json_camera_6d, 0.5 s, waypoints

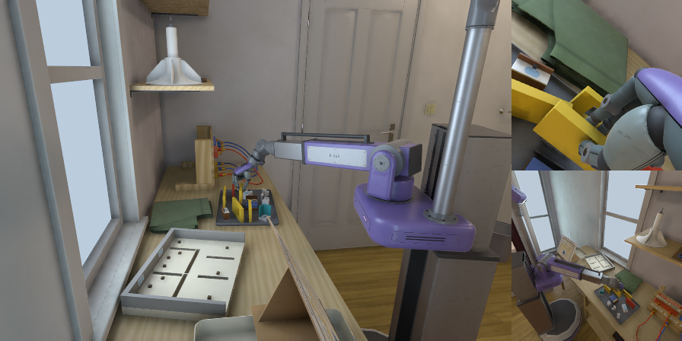R -72 85 1568, -1 95 31, -100 0 -5, 10, tips 15 35 122, 23 60 122, 6 58 123, -8 29 72, -17 31 64. Base. Camera 1471, 1 -95 -30
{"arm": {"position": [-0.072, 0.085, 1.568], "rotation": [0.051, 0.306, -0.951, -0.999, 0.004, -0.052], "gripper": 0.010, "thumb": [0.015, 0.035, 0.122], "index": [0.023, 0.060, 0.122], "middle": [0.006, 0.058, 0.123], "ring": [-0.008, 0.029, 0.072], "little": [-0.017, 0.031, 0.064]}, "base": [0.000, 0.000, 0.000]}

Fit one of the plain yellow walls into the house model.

{"arm": {"position": [-0.071, 0.038, 1.552], "rotation": [0.052, 0.305, -0.951, -0.999, 0.005, -0.053], "gripper": 0.000, "thumb": [0.015, 0.040, 0.121], "index": [0.023, 0.059, 0.123], "middle": [0.007, 0.055, 0.122], "ring": [-0.009, 0.029, 0.071], "little": [-0.017, 0.031, 0.065]}, "base": [0.000, 0.000, 0.000]}
